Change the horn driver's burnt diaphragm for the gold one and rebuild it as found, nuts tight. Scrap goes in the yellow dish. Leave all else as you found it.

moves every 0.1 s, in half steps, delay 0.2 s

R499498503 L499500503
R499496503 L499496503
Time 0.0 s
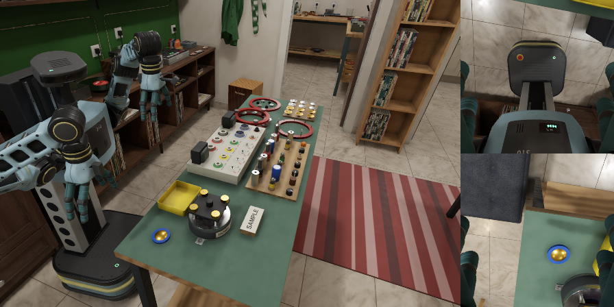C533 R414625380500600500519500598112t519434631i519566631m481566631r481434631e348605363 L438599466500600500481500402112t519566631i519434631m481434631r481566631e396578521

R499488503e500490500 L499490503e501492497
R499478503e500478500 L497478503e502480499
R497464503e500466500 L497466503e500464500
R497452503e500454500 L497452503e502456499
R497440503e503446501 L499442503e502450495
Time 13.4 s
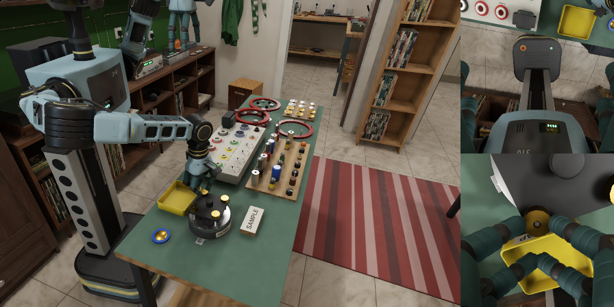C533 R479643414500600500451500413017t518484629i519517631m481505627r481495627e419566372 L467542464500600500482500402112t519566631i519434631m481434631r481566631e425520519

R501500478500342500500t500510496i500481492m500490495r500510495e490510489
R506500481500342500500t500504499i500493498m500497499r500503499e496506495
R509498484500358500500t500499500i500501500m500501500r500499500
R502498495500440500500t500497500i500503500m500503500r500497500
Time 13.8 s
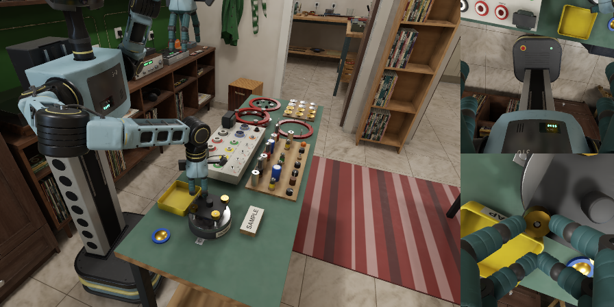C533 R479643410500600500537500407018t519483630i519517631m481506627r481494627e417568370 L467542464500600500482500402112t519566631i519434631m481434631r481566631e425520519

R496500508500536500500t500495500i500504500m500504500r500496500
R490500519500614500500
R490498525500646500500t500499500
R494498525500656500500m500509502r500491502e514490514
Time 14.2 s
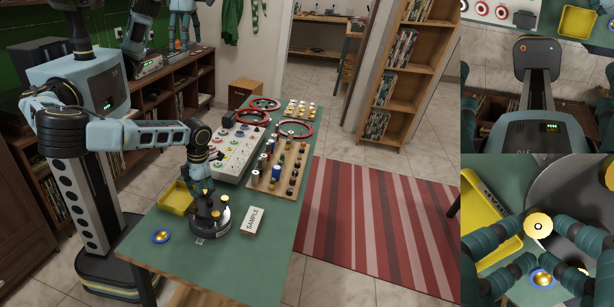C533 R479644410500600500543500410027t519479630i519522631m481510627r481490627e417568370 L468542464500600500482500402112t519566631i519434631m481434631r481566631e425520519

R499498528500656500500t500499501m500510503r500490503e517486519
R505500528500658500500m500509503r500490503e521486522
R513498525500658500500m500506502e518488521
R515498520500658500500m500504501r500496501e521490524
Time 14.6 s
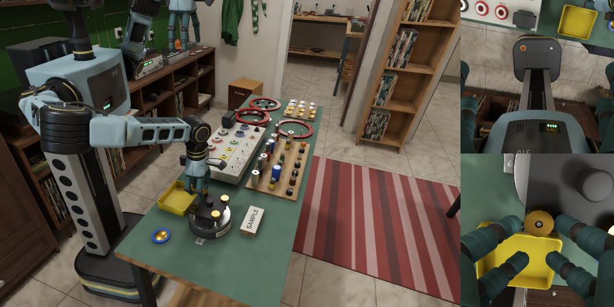C533 R479643414500600500458500409029t519478631i519522631m481518630r481482630e419566372 L467542464500600500482500402112t519566631i519434631m481434631r481566631e425520519

R520498514500658500500
R520498510500658500500m500502500
R523498505500658500500r500499500
R523498500499656498500r500499500
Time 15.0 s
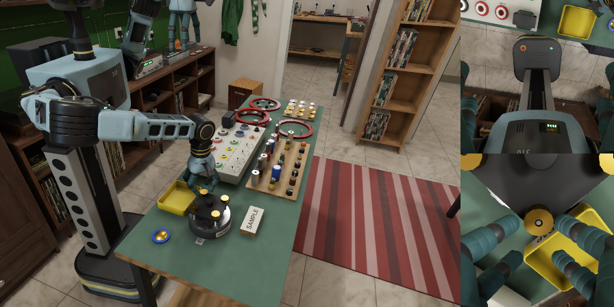C533 R482643416500600500403500476029t519477631i519523631m481522631r481478631e422565376 L467542464500600500482500402112t519566631i519434631m481434631r481566631e425520518

R521500495497656499500e516490522
R520498491500656500500
R516498484500658500500t500504500i500495500m500496500r500505500
R512498481500658500500
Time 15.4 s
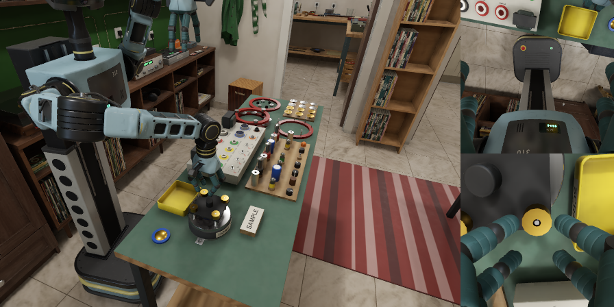C533 R486644416500600500420500560029t519477631i519523631m481523631r481477631e424563378 L467542464500600500482500402112t519566631i519434631m481434631r481566631e425520519

R507500478500650500500t500505500i500495500m500496500
R504498486500608500500t500502500i500496500m500496500r500504500
Rt500506498i500491497m500492497r500508497
Rt500517493i500475488m500477489r500523489
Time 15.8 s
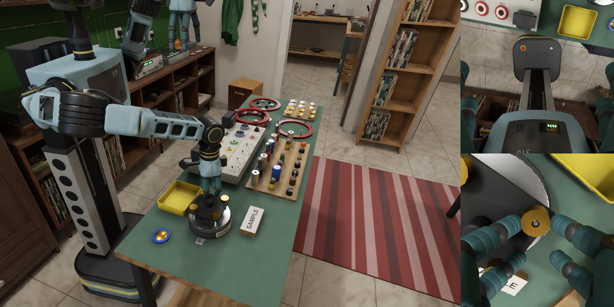C533 R488644412500600500490499600022t519480631i519518631m481518631r481482631e424562379 L467542464500600500482500402112t519566631i519434631m481434631r481566631e424520519

Rt500526487i500464478m500466480r500534479
Rt500524488m500474484r500526484
Rt500523489i500467481m500480488r500520488
R496496508500474500500t500521491i500469483m500482490r500518490
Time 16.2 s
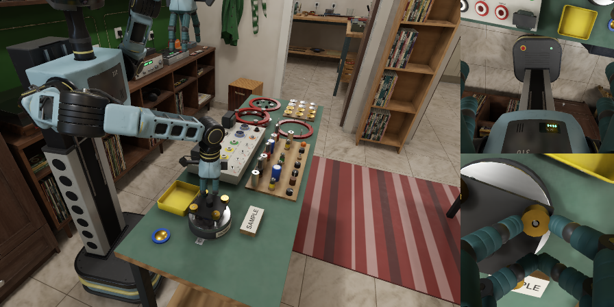C533 R488644412499600500500500600017t519483630i519516630m481505626r481495626e424562379 L467542464500600500482500402112t519566631i519434631m481434631r481566631e424520519

R495496515500428500500m500483490r500517490e504502505
R490496520500382500500t500520491i500470484m500483491r500517490e503504503
R487496524499356498500t500520492i500471485m500484491r500516491
R483496523499346498500t500519493i500472486m500485492r500515492
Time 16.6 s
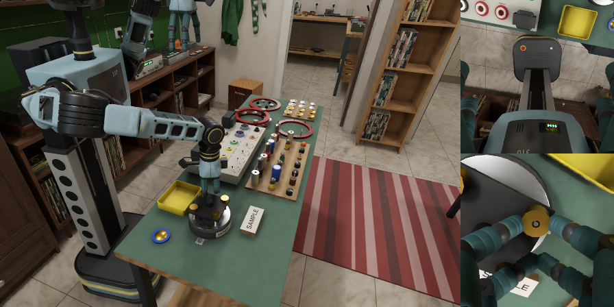C533 R488644413500600501469499595017t519483630i519516630m481506626r481495626e424562379 L467542464500600500482500402112t519566631i519434631m481434631r481566631e424520519

R479498518498344501500
R475498513498342501500t500518493i500473487m500486493r500514493
R474498509498342501500t500516494i500474488m500488494r500512494
R473498503500342500500t500515494i500476489m500490495r500510495e488508483
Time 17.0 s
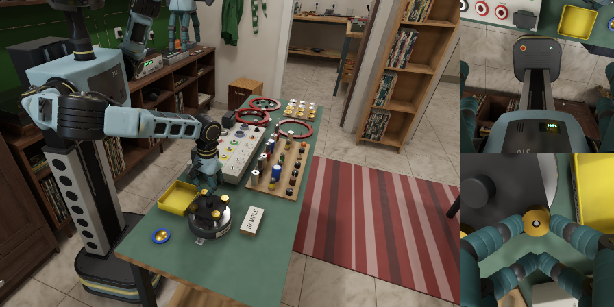C533 R485644416500600500407500537018t519483630i519516631m481506627r481495627e424564377 L467542464500600500482500402112t519566631i519434631m481434631r481566631e424520519

R474498499500344500500t500514495i500478491m500491496r500509496e485504482
R476498492500344500500t499512495i500479491m500493496r500507496e485506482
R479498488500342500500t499512496i500480492m500494497r500507497e485508482
R483498483500342500500t500511496i500481492m500495497r500506497
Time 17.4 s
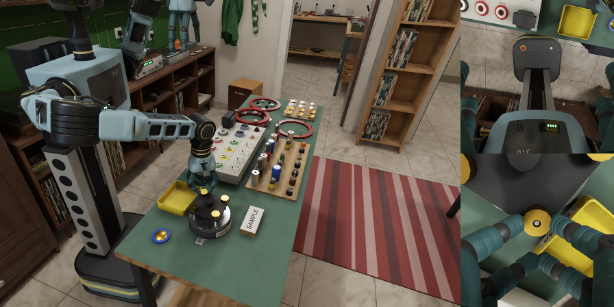C533 R481644416500600500412500452018t519483630i519517631m481506627r481494627e421565374 L467542464500600500482500402112t519566631i519434631m481434631r481566631e425520519

R487498481500342500500r500505497
R493498479500342500500t500510497i500482493m500495498
R498498477498342501500r500505498
R505498479500342500500t500505499i500491497m500498499r500502499e493510492
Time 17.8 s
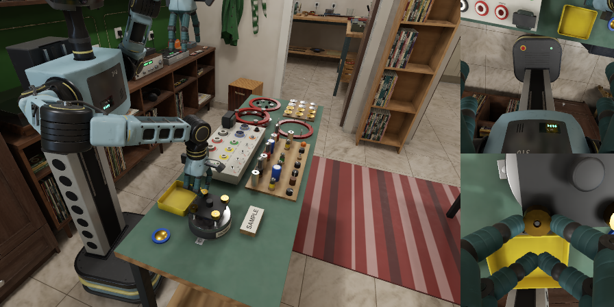C533 R478644412500600500482500402018t519483630i519517631m481507627r481494627e418567371 L467542464500600500482500402112t519566631i519434631m481434631r481566631e425520519

R510498480500342500500t500500499i500499500m500500499r500500501e499506498
R507498489500394500500t500498500i500502500m500502500r500498500
R499498503500490500500t500496500i500504500m500504500r500496500
R490498514500580500500t500494500i500505499m500509501r500490501
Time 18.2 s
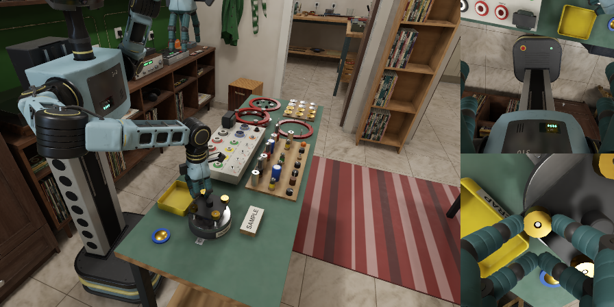C533 R480643409500600500562500421021t519482630i519519632m481508627r481493628e417568370 L467542464500600500482500402112t519566631i519434631m481434631r481566631e425520519

R489498523500634500500t500496500m500511502r500488502
R492498526500652500500i500502500m500510503r500489503
R499500526500656500500m500507502r500492502e514486516
R503500527500658500500m500505502
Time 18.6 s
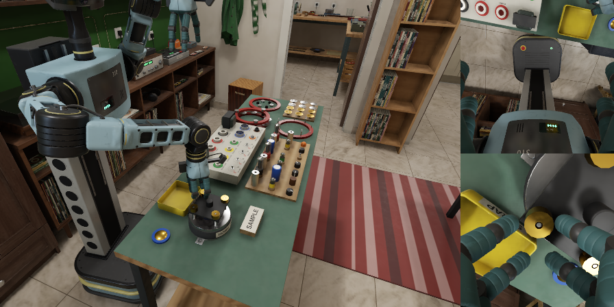C533 R479643411500600500511500401030t519477631i519523631m481518629r481482629e417568370 L467542464500600500482500402112t519566631i519434631m481434631r481566631e425520519

R509500525500658500500r500497501
R514498523500658500500
R517498519500658500500
R520498514500658500500e521492524
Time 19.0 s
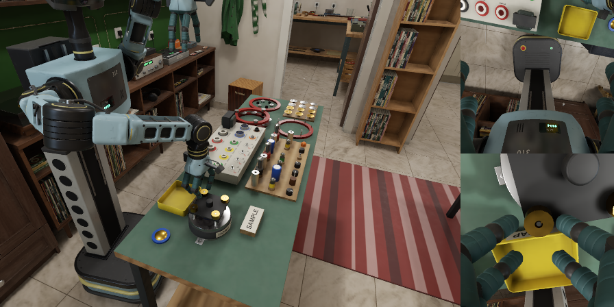C533 R480644415500600500430500429031t519477631i519524631m481522631r481478631e420566373 L467542464500600500482500402112t519566631i519434631m481434631r481566631e425520519

R522498507500656500500e519490523
R524498502500656500500e517486524
R524498496499658498500e515492520
R521498493499658498500e515492520
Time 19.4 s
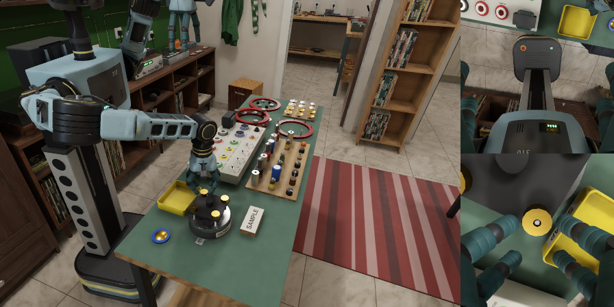C533 R484644416500600500400500509031t519477631i519524631m481522631r481477631e423564377 L467542464500600500482500402112t519566631i519434631m481434631r481566631e424520519

R519498487498658501500
R515498482500656500500t500504500i500495500m500496500r500505500
R510498480500656500500
R504498482499630498500i500495500m500495500r500505500
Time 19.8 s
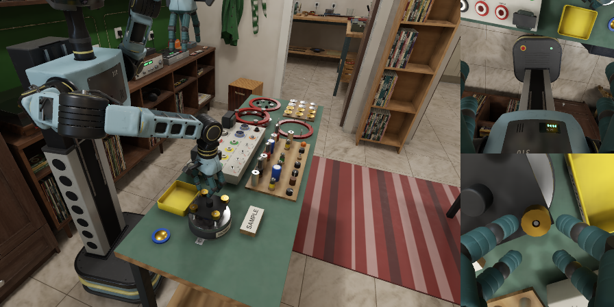C533 R487644414499600500445500583029t519478631i519523631m481522631r481478631e425563379 L467542464500600500482500402112t519566631i519434631m481434631r481566631e424520519

R500498489500584500500t500504500i500495500m500496500r500504500
Rt500507498i500489496m500490496r500511496
R498498501500512500500t500518492i500473486m500474487r500527486
Rt500527486i500461474m500463476r500537475
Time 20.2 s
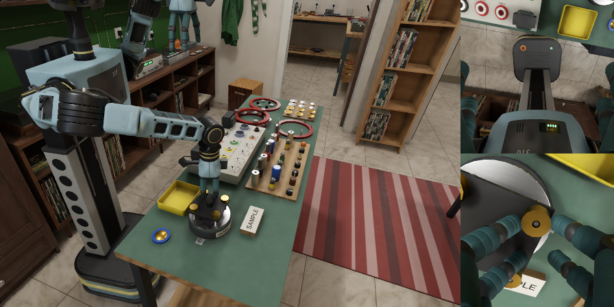C533 R488643412500600500499500600021t519481631i519517631m481516630r481485630e424562379 L467542464500600500482500402112t519566631i519434631m481434631r481566631e424520519

Rt500524488i500465478m500474483r500526483
R498498505500492500500t500523490i500466481m500478487r500521487
R496496512500450500500t500522490i500468482m500480488r500520488
R494496519500402500500t500521491i500469483m500481489r500519489
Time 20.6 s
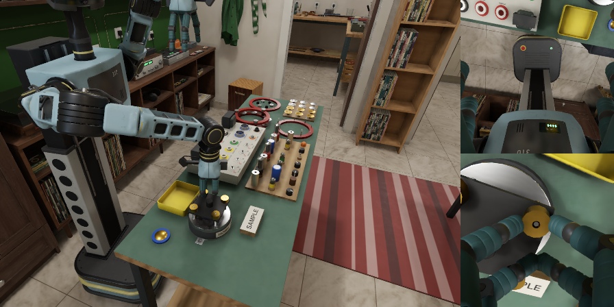C533 R488644412500600500500500600017t519483630i519516630m481505626r481495626e424562379 L467542464500600500482500402112t519566631i519434631m481434631r481566631e424520519

R489496523500364500500t500520492i500470484m500482490r500518490
R485496524500348500500t500519492i500471485m500483490r500517490e502508499
R480498522500344500500i500472486m500484491r500516491e499506496
R476498517498344501500t499518493i500473487m500485492r500515492e495504493
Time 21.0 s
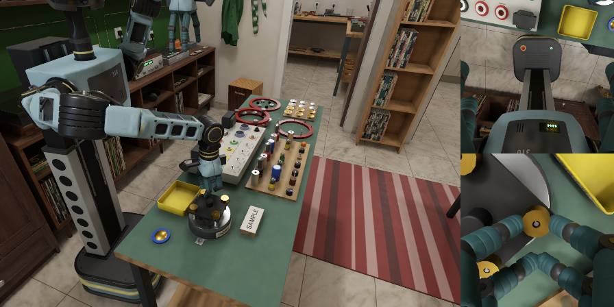C533 R487644415500600500441499581017t519483630i519516630m481506627r481495627e424564378 L467542464500600500482500402112t519566631i519434631m481434631r481566631e424520519

R474498511500344500500t499517493i500474487m500486492r500514492e492508488
R472498505500342500500i500475488m500487493r500513493
R473498501500342500500t500516494
R475496496500342500500i500476488m500488493r500512493
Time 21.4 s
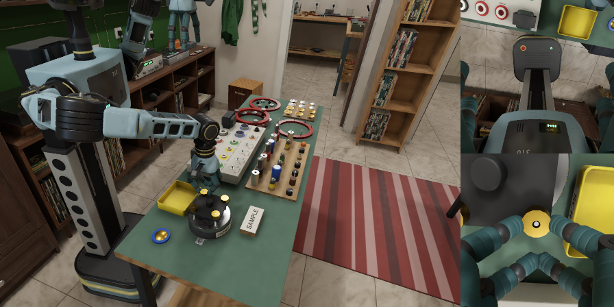C533 R483644416500600500400500505017t518483630i519516630m481506627r481495627e423564376 L467542464500600500482500402112t519566631i519434631m481434631r481566631e424520519

R478496491500342500500i500476489m500488494
R480498486500342500500t500515494r500512494e486504484
R485498482500342500500i500476489e486506484
R489498481500344500500e483506483
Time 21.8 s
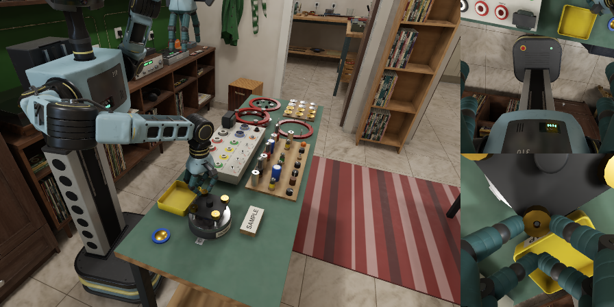C533 R480644415500600500433500425018t519483630i519517631m481506627r481495627e420566373 L467542464500600500482500402112t519566631i519434631m481434631r481566631e425520518

R495498479500344500500t500514495i500477489m500489494r500511494e486514484
R501498478500342500500t500510497i500482493m500492496r500508496e490510489
R505498479500342500500t500503499i500494498m500497499r500503499
R509498484500358500500t500499500i500501500m500501500r500499500
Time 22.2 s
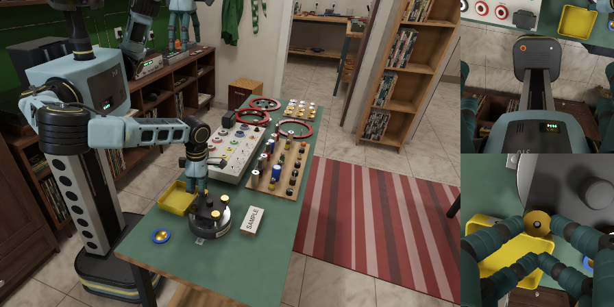C533 R478643411500600500515500401018t518483630i519517631m481506627r481495627e417567370 L467542464500600500482500402112t519566631i519434631m481434631r481566631e425520519

R502498495500440500500t500497500i500503500m500503500r500497500
R496498508500536500500t500495500i500504500m500504500r500495500
R490498520499612498500e504492505
R492498524499646498500t500500499e508486510
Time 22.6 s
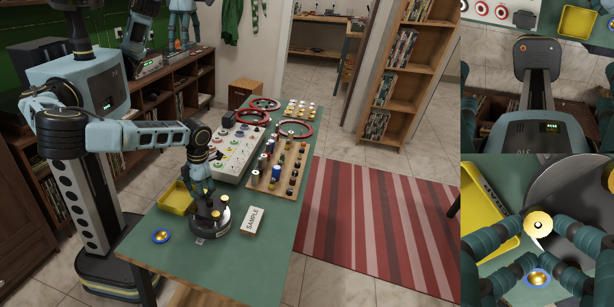C533 R479643409500600500558500419025t518480630i519521631m481509627r481492627e417569369 L467542464500600500482500402112t519566631i519434631m481434631r481566631e425520519

R495498527500656500500t500501500m500508502r500491502
R500500525500658500500t500500501m500510503r500490503
R507498527500658500500t500498501m500510503r500490503
R512498523500658500500e521490522
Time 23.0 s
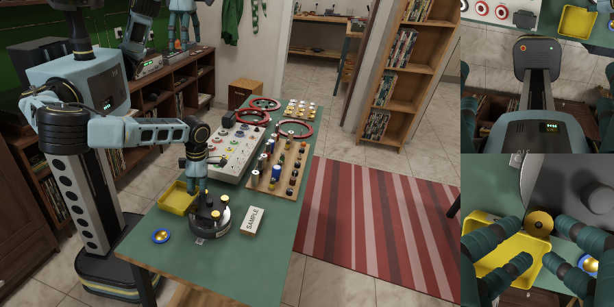C533 R479643413500600500478500402028t518479630i519522631m481516629r481484629e418567371 L467542464500600500482500402112t519566631i519434631m481434631r481566631e425520519

R515498520500658500500m500504501r500496501e521488524
R518498515500658500500
R521500512500656500500
R523498505499656498500
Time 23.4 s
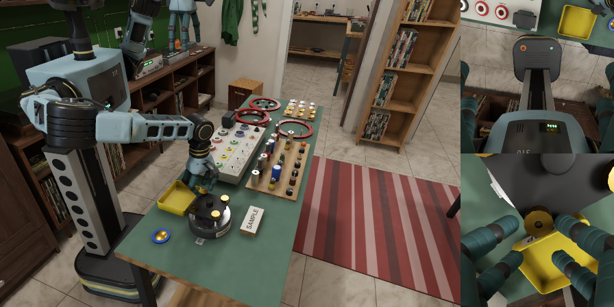C533 R481643416500600500410500456029t518477631i519523631m481522631r481478631e421565375 L467542464500600500482500402112t519566631i519434631m481434631r481566631e425520519

R523500500499656498500r500499500
R521498495499658498500e513490519
R519498489500658500500e510488518
R516498486500658500500t500504500i500495500m500495500r500505500
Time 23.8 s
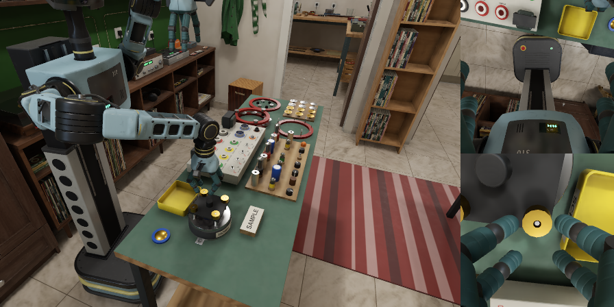C533 R485644416500600500409500541029t518477631i519523631m481522631r481477631e424564377 L467542464500600500482500402112t519566631i519434631m481434631r481566631e424520519

R512498481500658500500r500505500
R508498480500648500500t500504500i500495500m500495500r500505500
R503498484500608500500t500504500i500496500m500496500r500504500
R499498492500560500500t500505498i500491497m500492497r500508497
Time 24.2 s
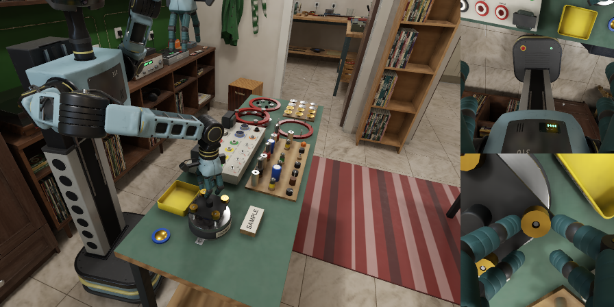C533 R488643413500600500474500597022t518480631i519518631m481518631r481481631e424562379 L467542464500600500482500402112t519566631i519434631m481434631r481566631e425520518

Rt500516493i500475488m500477489r500523489
Rt500524487i500463477m500467479r500533479
Rt500522489i500465479m500475484r500525484
Rt500522490i500466481m500480488r500520488
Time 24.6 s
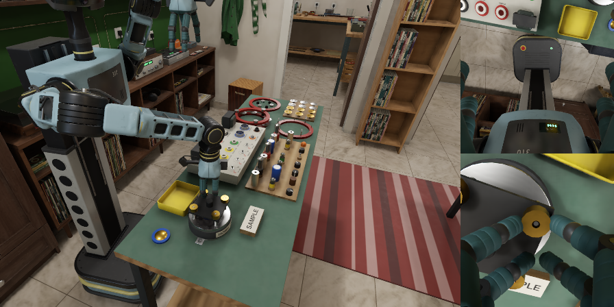C533 R488644412499600500500500600018t518483630i519516631m481505626r481494626e424562379 L467542464500600500482500402112t519566631i519434631m481434631r481566631e424520518

Rt500521491i500467482m500481489r500519489
Rt500515494i500474487m500488494r500512494
R497494503t500509498i500483494m500496499r500504499
Rt500508498i500485495m500498500r500502500
Ri500486495
Rm500498499r500502499
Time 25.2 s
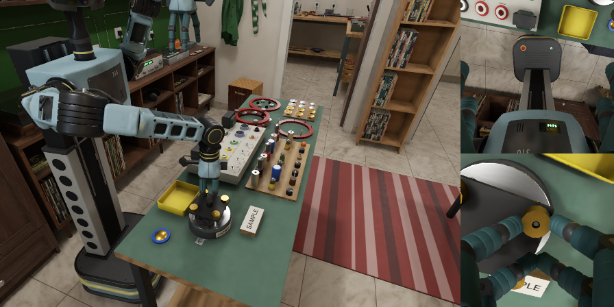C533 R488643412500600500500500600019t518482631i519516631m481506627r481493627e424562379 L467542464500600500482500402112t519566631i519434631m481434631r481566631e424520519

Rt500508497i500488495m500499499r500501499
Rt500507498i500488496r500501500
Ri500489496m500501500r500500501
R496496508500474500500
R495498515500426500500
R490498520500382500500i500490496
R487498524500354500500i500489496m500499500r500501499e502508499
R483496523500346500500t500508497i500487495m500497499r500503498e502506499
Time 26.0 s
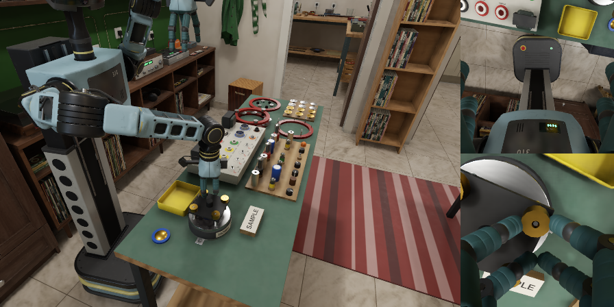C533 R488643413500600501479499598019t518481631i519517631m481508628r481492628e424563378 L467542464500600500482500402112t519566631i519434631m481434631r481566631e424520518

R479496518500344500500t500510497i499485494m500495498r500504497e499504496
R476496515499342498500t500511496i499484493m500494497r500505497
R474496509499342498500t500512496i499482492m500493497r500507497
R472496504500342500500t500513495i499480491m500492496r500508496
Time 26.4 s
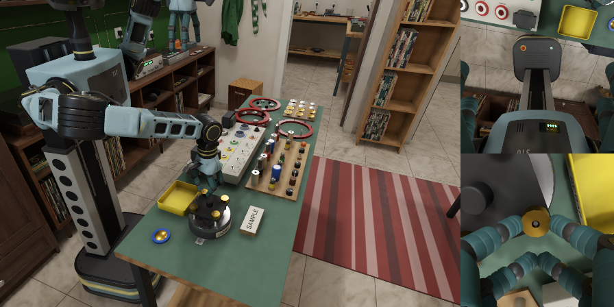C533 R485643416499600500412499548019t518482631i519517631m481506627r481493627e423564377 L467542464500600500482500402112t519566631i519434631m481434631r481566631e424520519

R474496499498344501500
R476496493498344501500
R479496488500342500500t500512496m500493497r500507497e483506481
R482496485500342500500e483504483
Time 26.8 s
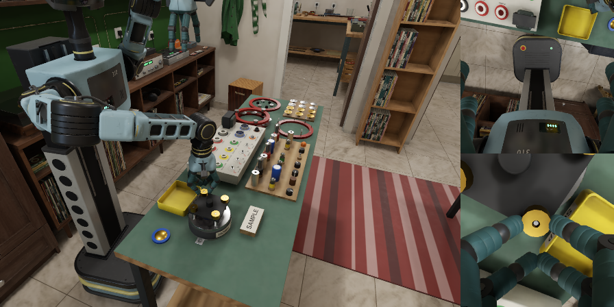C533 R481643416500600500408500462018t518482630i519516631m481506627r481494627e421566374 L467542464500600500482500402112t519566631i519434631m481434631r481566631e424520519

R487496481500342500500
R491496480500342500500
R497496480500342500500t500510496i499481492m500494497r500506497
R503496480500342500500t500505499i500490497m500497499r500503499
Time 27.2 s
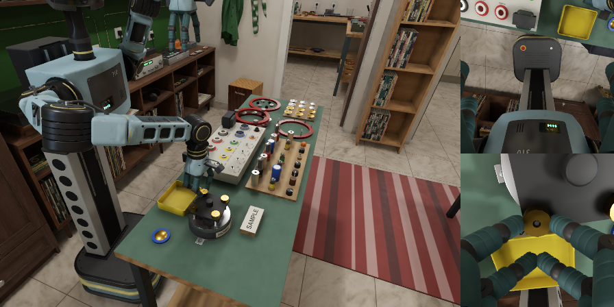C533 R479643413500600500471500404018t519483630i519517631m481506627r481494627e418567371 L467542464500600500482500402112t519566631i519434631m481434631r481566631e425520519

R508496480500342500500t500499500i500499500m500500499r500501500e496508495
R505498490499396498500t500498500i500502500m500502500r500498500
R499498503499490498500t500496500i500503499m500504500r500496500
R493498515499580498500t500494500i500504499m500509501r500490501
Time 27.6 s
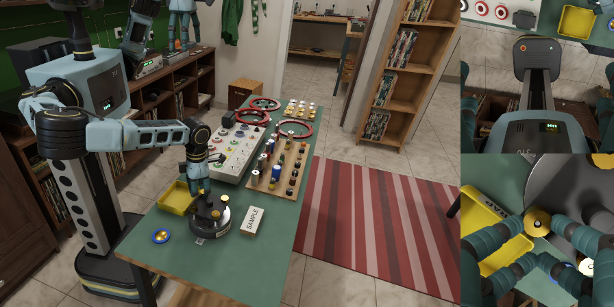C533 R479643409500600500556500417021t519482631i519519632m481507627r481493628e417568369 L467542464500600500482500402112t519566631i519434631m481434631r481566631e424520519

R491498522500632500500t500497500i500503499m500512502r500488502e507490508
R494498525500652500500i500502500m500511503r500489503e511486513
R497500527500656500500m500508502
R503500527500658500500t500500501m500505502r500495501
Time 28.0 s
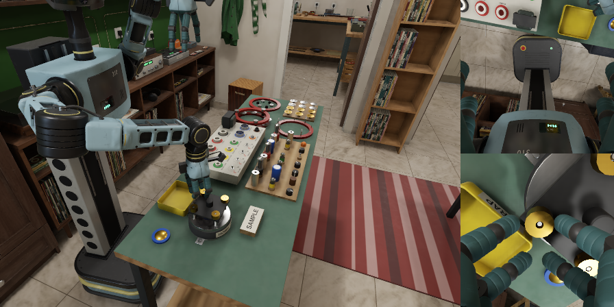C533 R479643411500600500522500403029t519477631i519523631m481516629r481483629e417567370 L467542464500600500482500402112t519566631i519434631m481434631r481566631e424520519

R509498525500658500500
R514498521500658500500t500499500
R517498517500658500500e521490524
R520498514500658500500e522488526
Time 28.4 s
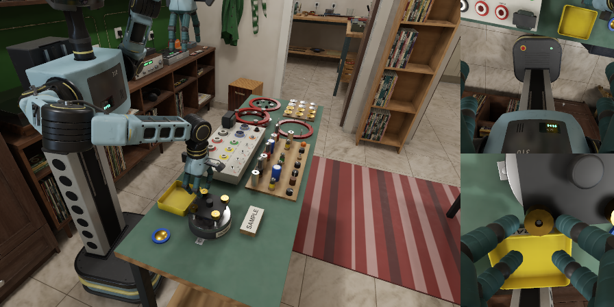C533 R479643415500600500438500421030t519477631i519524631m481522631r481478631e420566373 L467542464500600500482500402112t519566631i519434631m481434631r481566631e425520518

R522498509499658498500
R522498503499656498500
R522498496499656498500
R521498493500656500500
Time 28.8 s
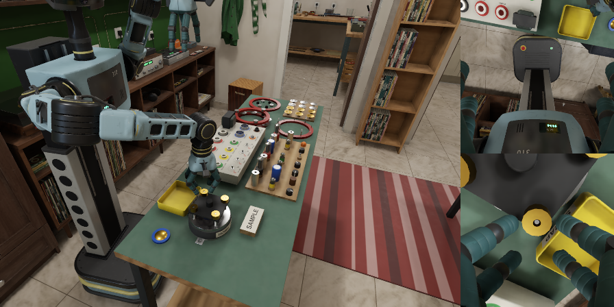C533 R483643417500600500400500498031t519477631i519524631m481523631r481477631e423564376 L467542464500600500482500402112t519566631i519434631m481434631r481566631e425520519

R519498487500658500500e510490516
R515498482500658500500t500504500i500495500m500495500r500504500e507488513
R510498480499658498500e503486508
R506498481499630498500t500504500i500495500m500495500e499490503
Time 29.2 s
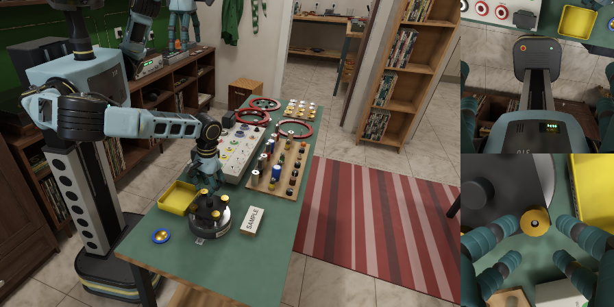C533 R487643415499600500436499576031t519477631i519523631m481522631r481477631e424563379 L467542464500600500482500402112t519566631i519434631m481434631r481566631e424520519

R502498489499584498500t500499500i500495500m500496500r500504500
R499498496500538500500t500499500
Rt500501500i500499500m500499500r500500501
Rt500514495i500482492m500482492r500516493
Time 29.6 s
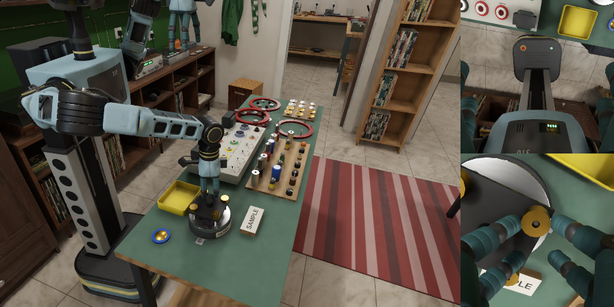C533 R488643412500600500498500600023t519479631i519518631m481517631r481482630e424561379 L467542464500600500482500402112t519566631i519434631m481434631r481566631e424520519

Rt500525489i500466480m500467480r500532482
Rt500528485i500461473m500464474r500536475
Rt500524488i500464477m500477484r500524484
R498498507500474500500t500523490i500467480m500480487r500521487
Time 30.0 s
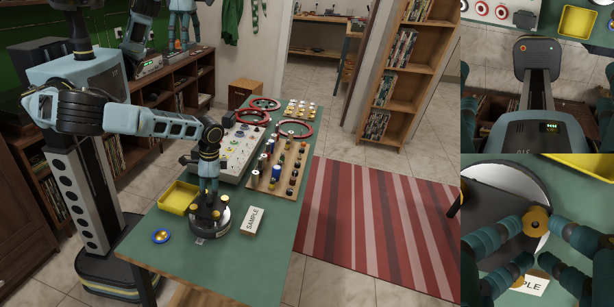C533 R488643412500600500500500600017t519482630i519515630m481504626r481493626e424562379 L467542464500600500482500402112t519566631i519434631m481434631r481566631e425520519

R495498515500426500500t500521491i500468482m500481489r500520489
R492498520500382500500r500519489
R487498524498354501500t500520491i500469483m500482489r500519489
R483498523498346501500t500520492i500470484m500483490r500518490
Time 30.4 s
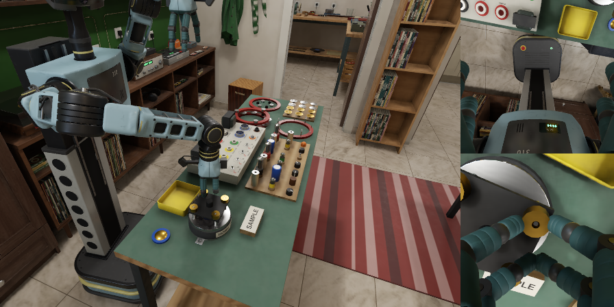C533 R488643413500600500479499598017t519482630i519515630m481504626r481493627e424563378 L467542464500600500482500402112t519566631i519434631m481434631r481566631e424520519

R479498518500342500500t500519492i500471484m500484490r500517490e498508494
R476498515500342500500t500519493i500472485m500484491r500517491e492504490
R474498509500342500500i500472486m500485491r500516491
R474498505500344500500t499518493
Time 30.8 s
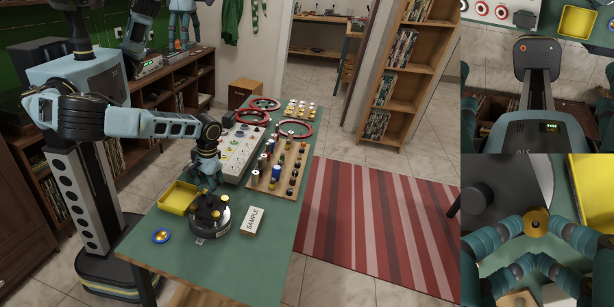C533 R485643416500600500412500547017t519482630i519515630m481504626r481493627e423564377 L467542464500600500482500402112t519566631i519434631m481434631r481566631e424520519

R474498499500344500500i500473487m500486492r500515492
R476498493500344500500t499517494i500474488m500487493r500514493
R477498489500342500500t500515494i500475488m500488493r500513493e483506481
R482498485500342500500i500476488m500489494r500512494
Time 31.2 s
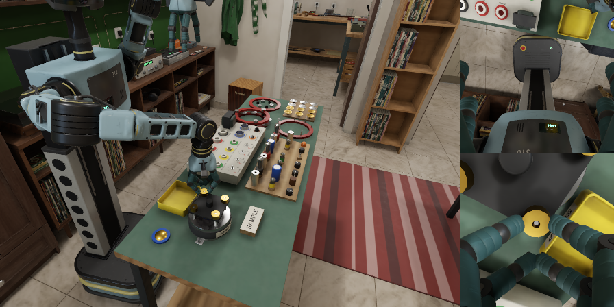C533 R481643416500600500408500462017t518483630i519516631m481504626r481493627e421566374 L467542464500600500482500402112t519566631i519434631m481434631r481566631e425520519

R485498482500342500500t500513495i500477489m500490495r500510495
R491498480500342500500i500478490m500491495
R496498478498342501500t500512496m500492496r500509496
R502498480498342501500t500506498i500489496m500496498r500505498e495512493
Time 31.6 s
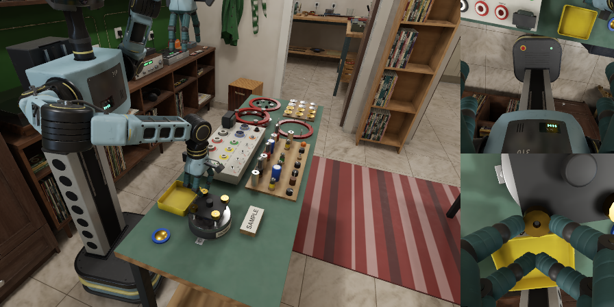C533 R479643413500600500471500404018t519483630i519517631m481504627r481493627e418567371 L467542464500600500482500402112t519566631i519434631m481434631r481566631e425520519

R506498481498342501500t501500500i500499500m500499500r500500499e496508495
R505498490500394500500t500498500i500502500m500502500r500498500e499506498
R498500501500490500500t500495500i500503500m500504500r500496500e503498503
R492500513500580500500i500503499m500504500r500496500
